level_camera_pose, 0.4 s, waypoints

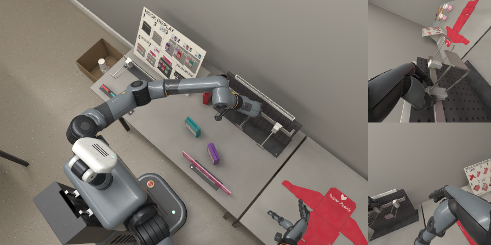R 318 1224 96, -22 63 75, 96 2 27, 96, tips 17 -13 122, 29 106 123, 6 107 125, -18 107 121. L 251 1315 530, 38 83 40, -85 16 50, 8, tips 17 -28 123, 25 -60 125, 6 -45 64, -14 -43 56. Base. Camera 1584, -5 94 34, 100 5 0
R579806274478563575596502527096t500500500i500500500m500500500r500500500 L563829382538583540415516550008t500500500i500500500m500500500r500500500 B500500500

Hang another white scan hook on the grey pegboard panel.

L563833383538583540415516550000t503486496i499514495
